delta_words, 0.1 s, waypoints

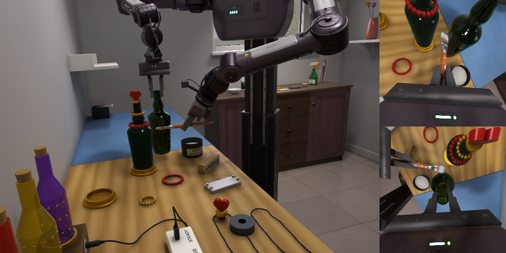R -135 162 1060, 0 100 0, -100 0 -6, 26. L -32 275 986, -56 78 28, 20 -21 96, 10. Base. Camera 429, -2 27 96, 100 6 0

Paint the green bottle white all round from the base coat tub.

R near 1 tipaway 0 close 26 L down 11 tipaway 0 close 10 B500500500
